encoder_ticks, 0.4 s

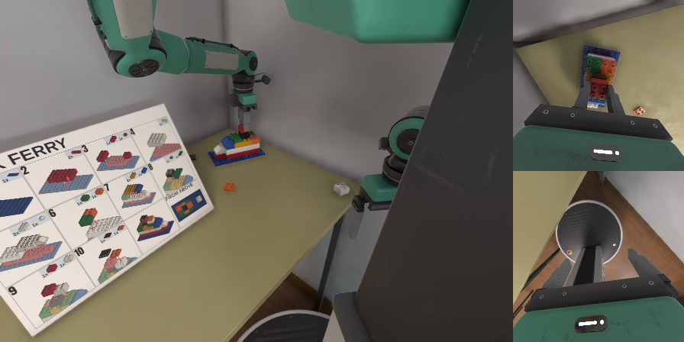R joints -37 16 -40 126 -12 -88 41, 124 -102 108, 0 0 -100, 0 -100 0, 110. L joints 48 18 -68 63 51 -78 -30, 638 127 110, 0 0 -100, -95 -31 0, 30. Torso joints 857. Base. Camera -204 190 491, 82 -11 -56, -12 -99 1
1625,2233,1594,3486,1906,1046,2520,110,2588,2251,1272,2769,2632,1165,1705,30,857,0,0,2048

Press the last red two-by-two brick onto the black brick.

1625,2233,1594,3486,1906,1046,2520,110,2588,2250,1272,2765,2632,1167,1702,15,857,0,0,2048
